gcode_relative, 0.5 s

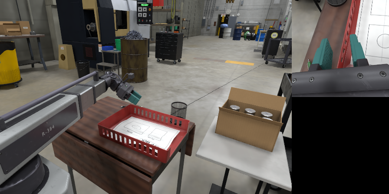R 661 26 806, 26 -80 -54, -95 -32 0, 36. Base. Camera -71 -461 1184, 80 47 -38, 51 -86 2

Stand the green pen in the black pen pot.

G91 G1 X48.8 Y100.2 Z-3.3 A1.2 B0.5 C9.5 S35.6
